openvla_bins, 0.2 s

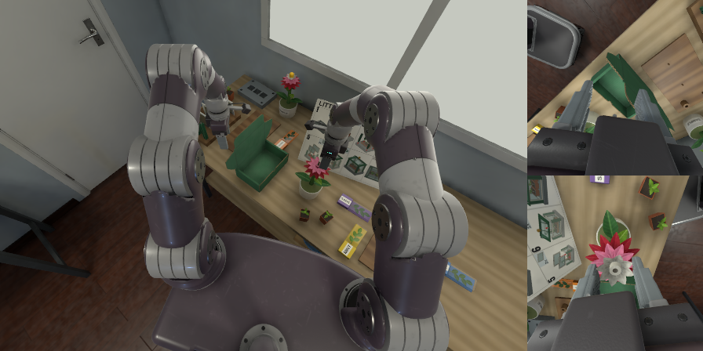R 220 -55 837, 0 50 87, -37 81 -46, 46. L -141 -135 858, 0 51 86, 2 -86 51, 60. Base. Camera 1794, 0 -50 -87

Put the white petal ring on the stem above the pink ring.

119 123 133 128 128 128 118 128 128 128 128 128 128 162 128 128 128
